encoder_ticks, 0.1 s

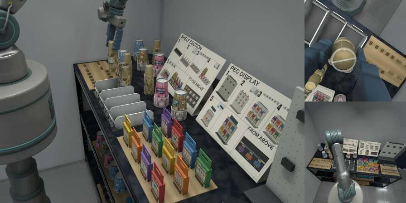R joints -26 38 100 9 55 3, 481 252 275, -24 3 -97, -27 96 10, 42. Torso joints 368. Base. Camera 149 -1048 746, 34 79 -51, 92 -38 2
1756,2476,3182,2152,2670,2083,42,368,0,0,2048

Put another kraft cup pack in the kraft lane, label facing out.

1757,2485,3188,2157,2652,2077,40,368,0,0,2048
